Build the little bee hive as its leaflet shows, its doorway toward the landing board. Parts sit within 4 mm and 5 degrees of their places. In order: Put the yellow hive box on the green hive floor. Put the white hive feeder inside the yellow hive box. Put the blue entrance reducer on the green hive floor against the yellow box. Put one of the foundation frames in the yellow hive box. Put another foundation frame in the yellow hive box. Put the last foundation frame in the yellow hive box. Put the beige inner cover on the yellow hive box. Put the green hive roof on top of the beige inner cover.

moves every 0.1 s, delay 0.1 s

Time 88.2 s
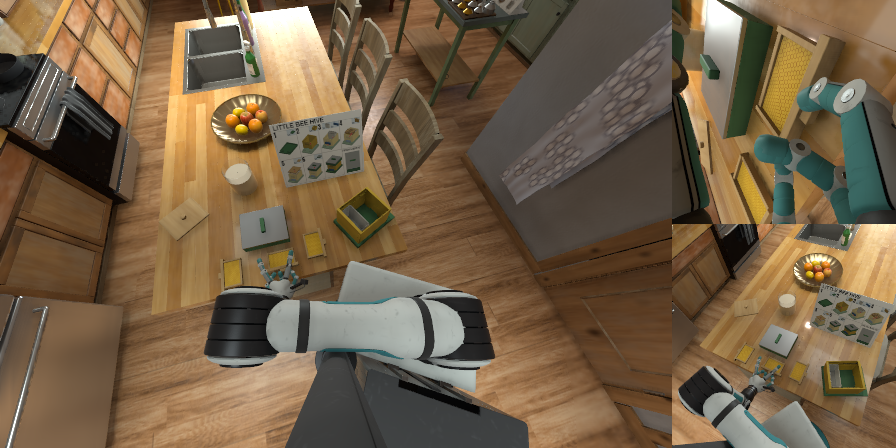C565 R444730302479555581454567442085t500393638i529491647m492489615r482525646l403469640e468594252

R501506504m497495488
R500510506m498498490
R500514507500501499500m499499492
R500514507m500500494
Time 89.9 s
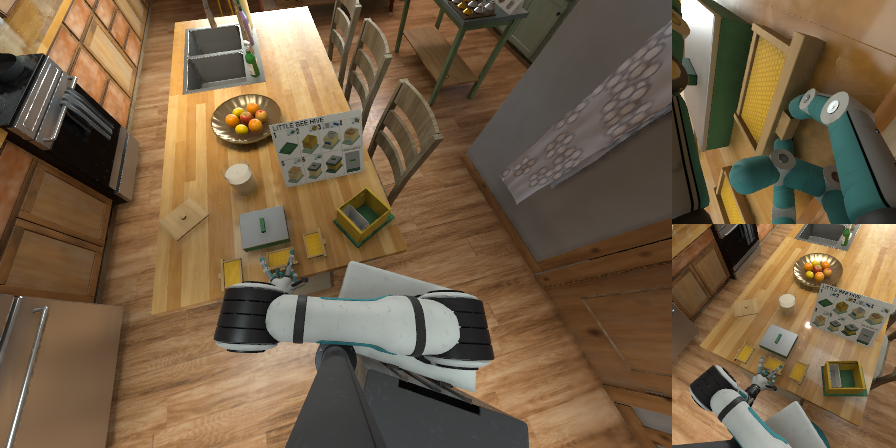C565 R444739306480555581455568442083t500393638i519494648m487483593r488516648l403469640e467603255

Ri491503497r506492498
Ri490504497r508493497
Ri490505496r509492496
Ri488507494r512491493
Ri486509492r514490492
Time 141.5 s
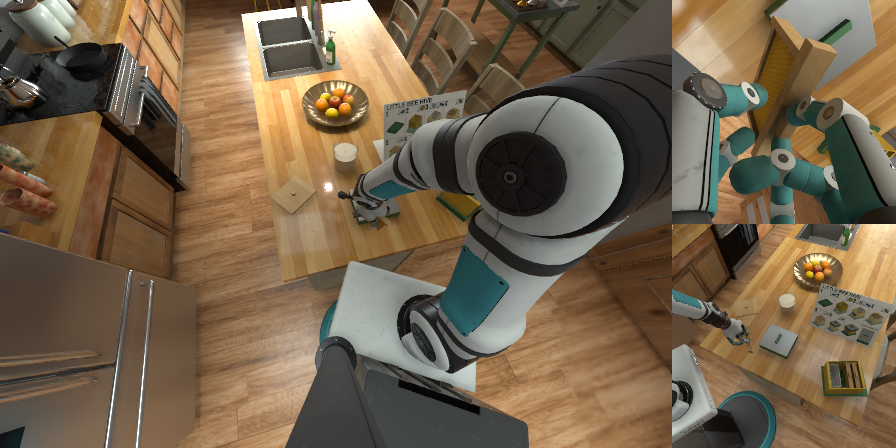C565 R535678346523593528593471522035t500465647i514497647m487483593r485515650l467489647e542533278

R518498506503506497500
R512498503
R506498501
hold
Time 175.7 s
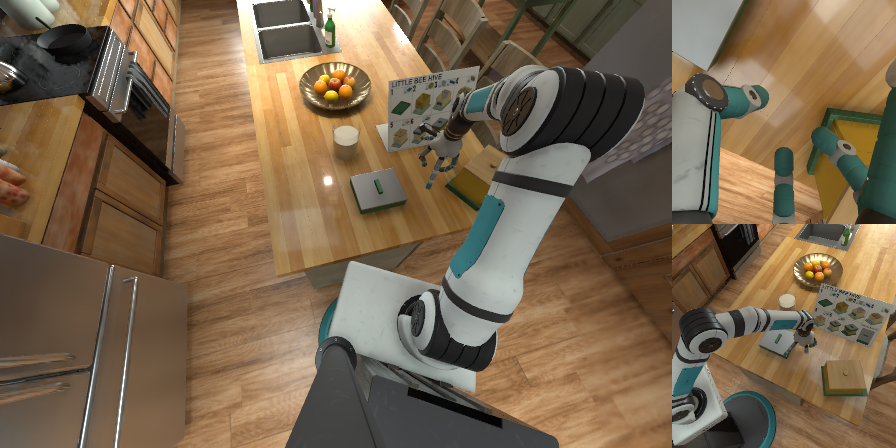C565 R590672392502600505600498496050t500467647i613464629m519527647r480527647l389464631e568551308

R441511493502490500500
R442514493499489501500
R447519494497489501500
R454523495496490501500
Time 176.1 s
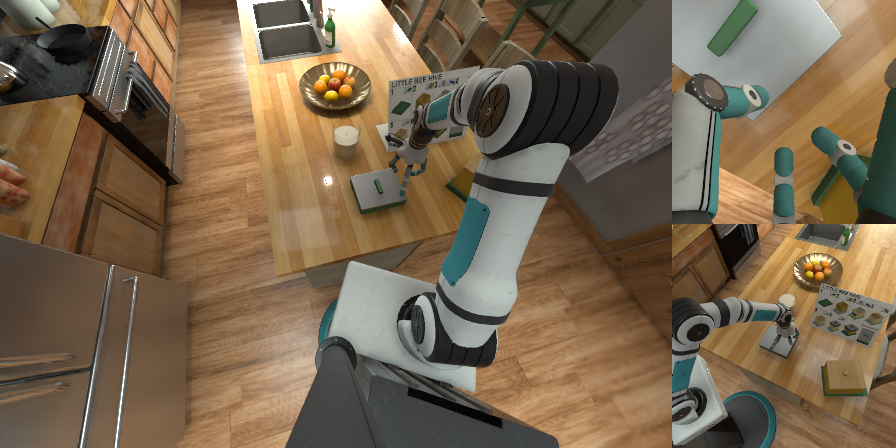C565 R563678390501600508599498513050t500467647i613464629m519527647r480527647l389464631e557549308

R465525496496493501500
R478525497496495501500
R488521497497497501500
R495514498
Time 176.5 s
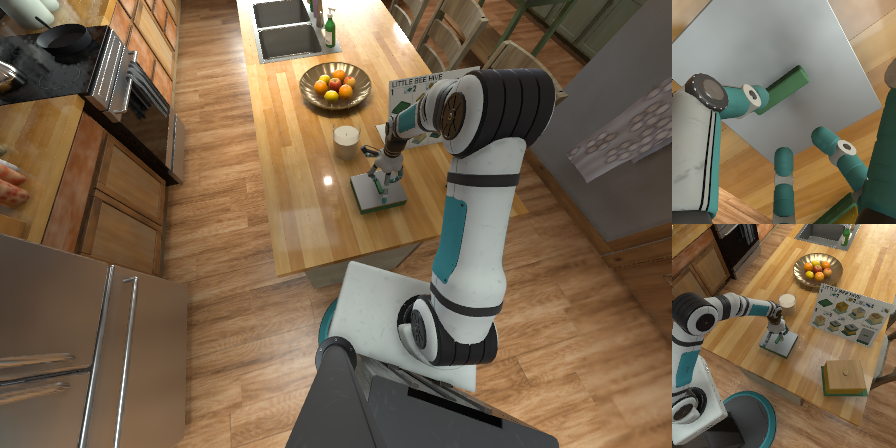C565 R547689388500600501597500524050t500467647i613464629m519527647r480527647l389464631e551555314

R499508498499500500500
hold
hold
hold
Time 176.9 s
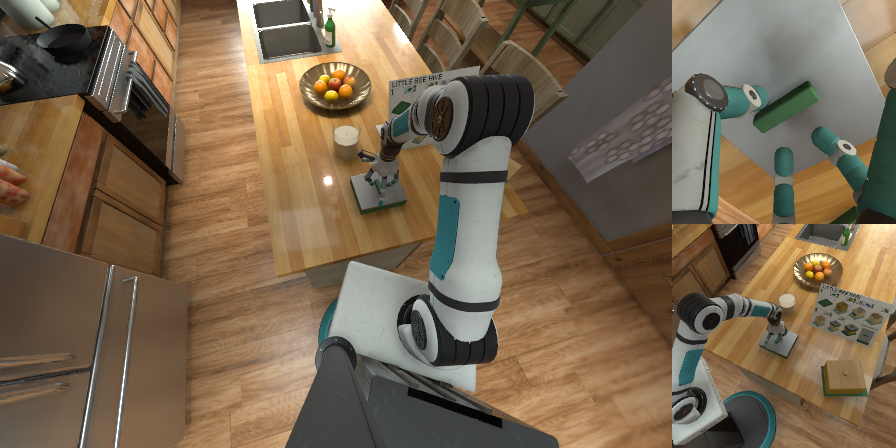C565 R545694388500600499597500525050t500467647i613464629m519527647r480527647l389464631e549558317

R501499499
hold
R502499499
R502499499
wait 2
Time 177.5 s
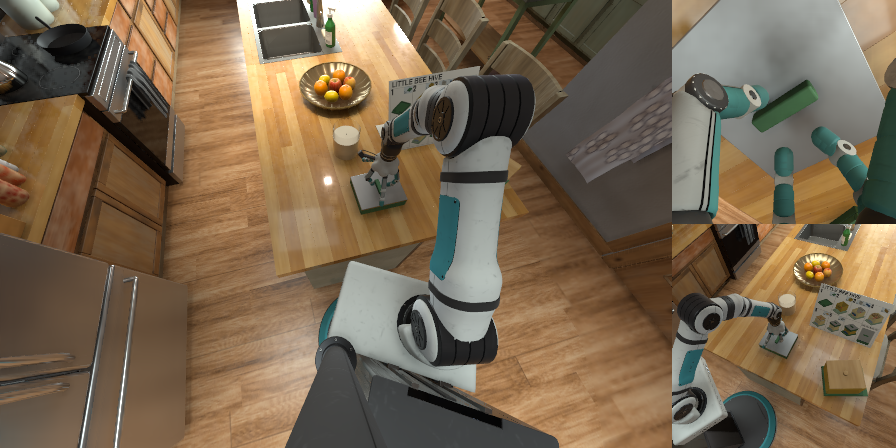C565 R545694388500600499597500525050t500467647i613464629m519527647r480527647l389464631e550558317

R501504498t500504500m498497500r502497500l498500498
R501509498501500500500t500505500m497496500r503496500
R501512498t500505500m497496500r503496500
R501514498t500505500m497496500r503496500
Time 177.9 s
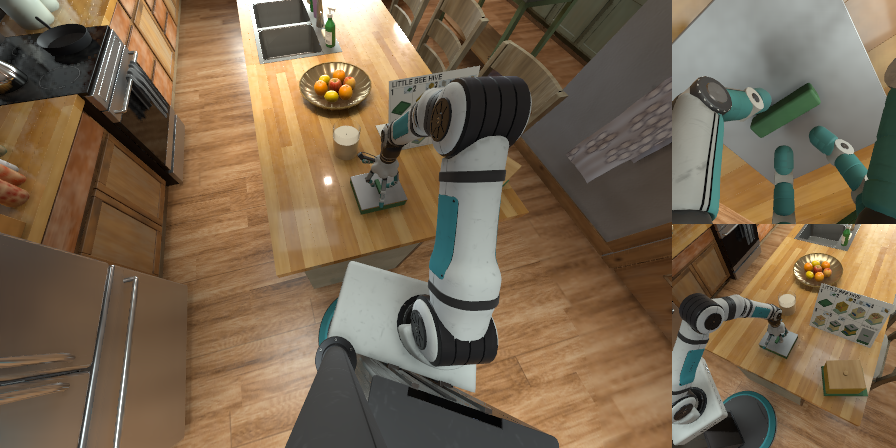C565 R546696388500600500597500525044t500471647i613464629m518524647r482524647l390464632e550559318

R500512499t500505500m497496500r503496500
R500507499t500505500m497496500r503496500
Rt500505500m497496500r503496500
R501500498t500505500m497495500r503495500
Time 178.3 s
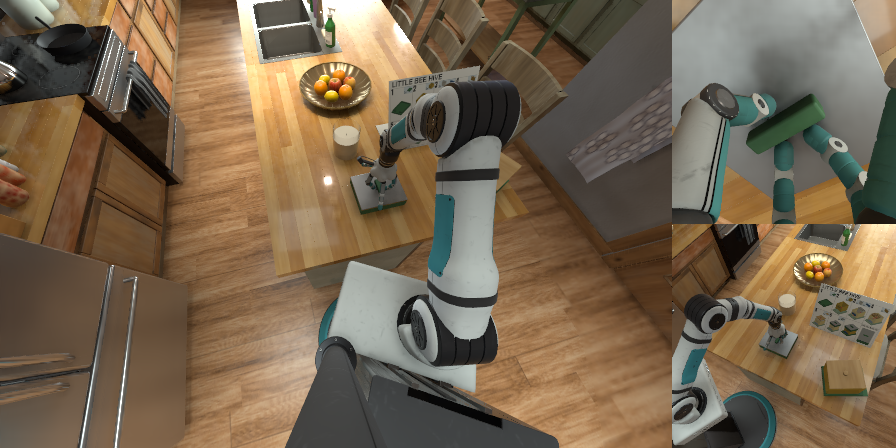C565 R545701388500600500597500525033t500476647i613464629m514520647r485520647l390465632e550562320

Rt500505500m497495500r503495500
Rt500505500m497495500r504495500
Rt500505500m496495500r504495500
Rt500505500m499499499r501499499
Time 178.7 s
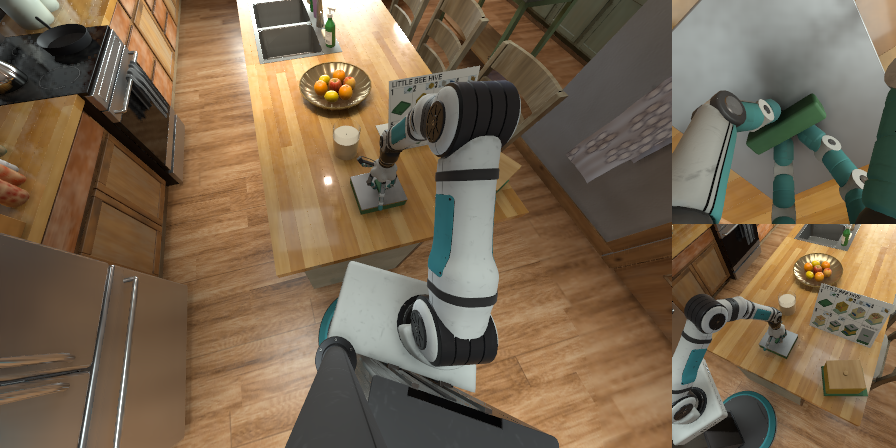C565 R546701388500600500597500525022t500482647i613464629m512515647r489516647l390465632e550562320

hold
Rt500511494i499500501m494491494r507490494l499499498
Rt500520486i496501504m488482488r512482488l501500501
Rt500527479i493502506m484476482r516476482l504501503
Ri493502506m487478484r513478484l505502504
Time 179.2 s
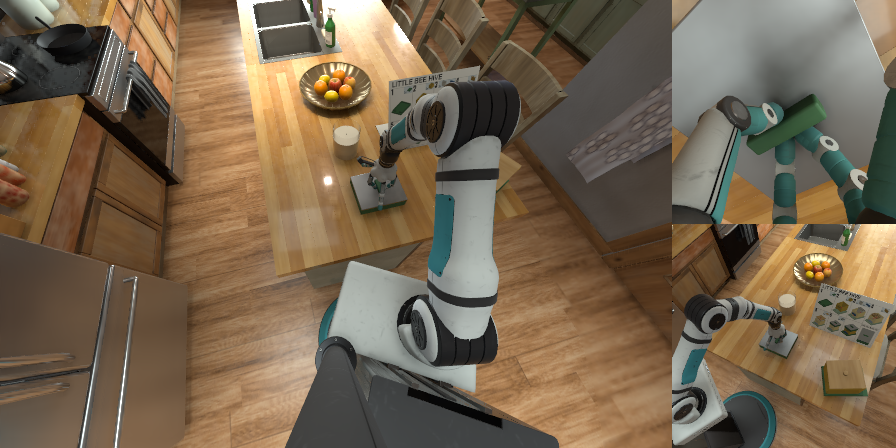C565 R545701388500600500597500525016t500485646i612464630m508514646r492514646l391465633e550562320

Ri494502505l506502505
R501493499i494502505m490479485r511478485l506502505
R501487499i494502505m490478485r510478485l506502504
R501480499i494502504l503501502
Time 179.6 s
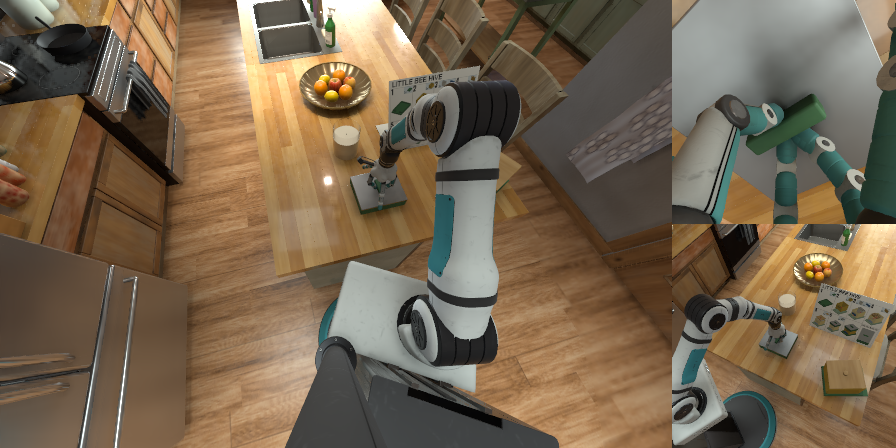C565 R546701388500600500597500525013t500486646i604466637m507513645r493513646l397467638e550562320

R500476499t500527480i497501502m491478486l501500501
R500480499r509478485l503501502
R501487498i497501502
R501493499r508477485l502501501
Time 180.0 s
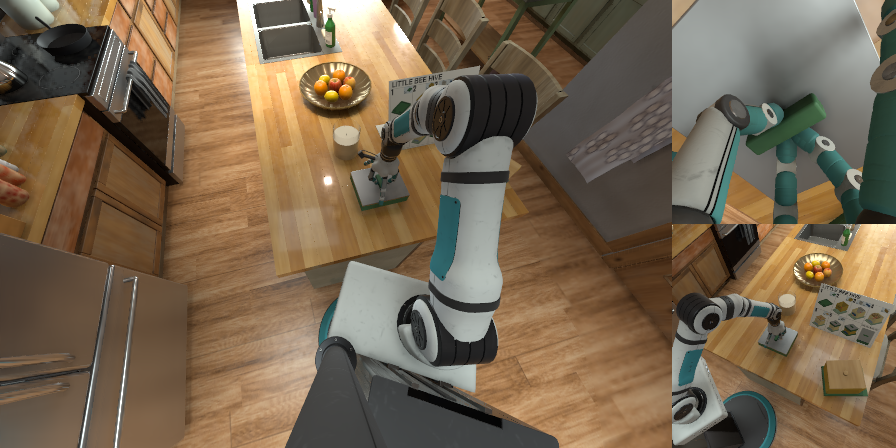C565 R545693388500600500597500525013t500485646i599468640m507513646r493513646l400468640e550557316

R501496499m492477485l501500500
Rl501500500
Rm493477485l503501501
Rr508477485l504501502
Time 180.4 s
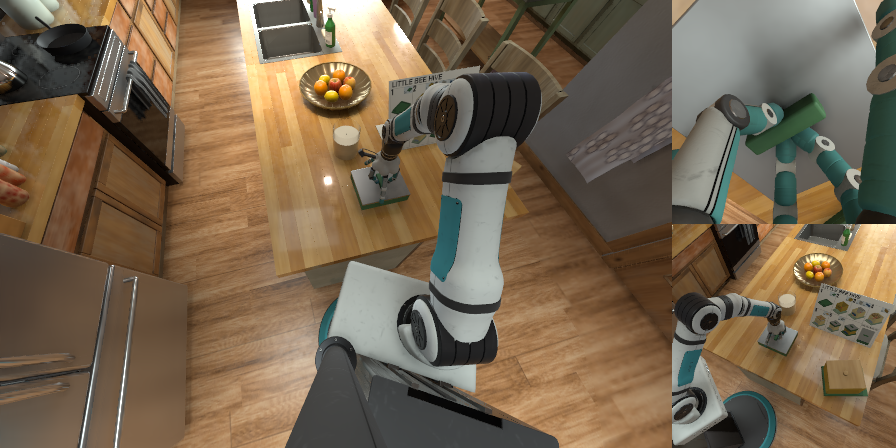C565 R546691388500600500597500525013t500485646i596469642m507513646r493513646l404469642e550556315

Rr507477485l505502502
R501497499m493477485l505502502
R501491499
R503483500
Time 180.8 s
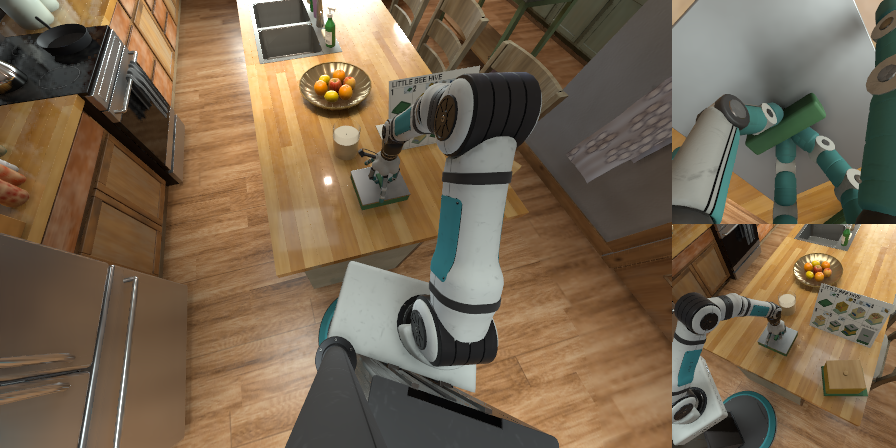C565 R546691388500600500597500525013t500485646i596469642m507512646r493512646l409471644e550556315

R510471502500499501500t500528479m494477485r506477485
R518462506500498501500
R531459512500496500500
R542461517500494500500m495477486r505477486
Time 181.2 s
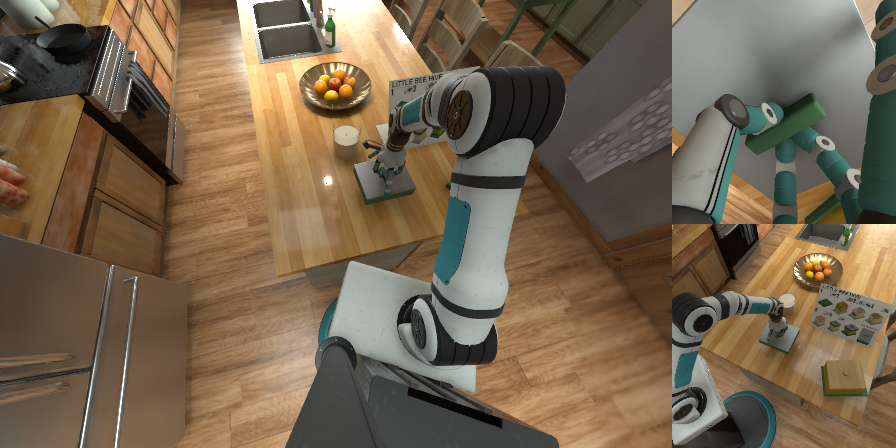C565 R550680389499600500596501527013t500485646i596469642m507512645r493512646l411471645e552552311

R550466518500493500500
R554473518500493500500
R556479516500493499500
R558482513501492499500m496477486r504477486
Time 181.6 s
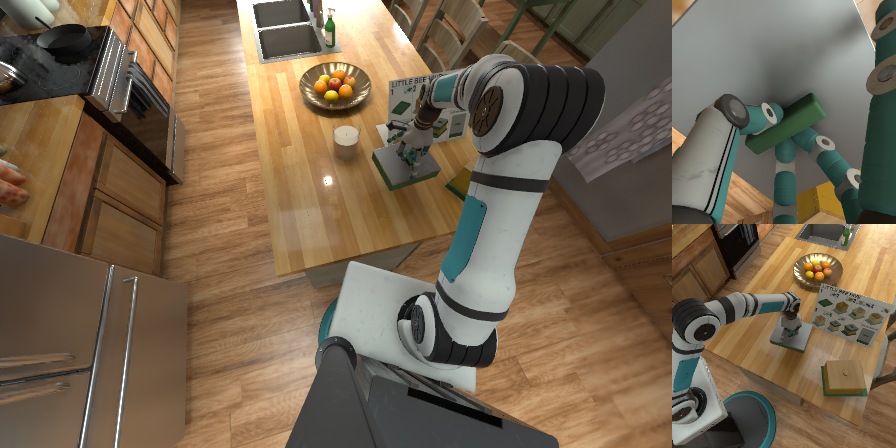C565 R570666398499600500593501536013t500485646i596469642m507512645r493512646l411471645e561551310

R560485510501492500500
R561488508500492500500
R562491505500492499500t500529478m497477487
R562492503501493499500
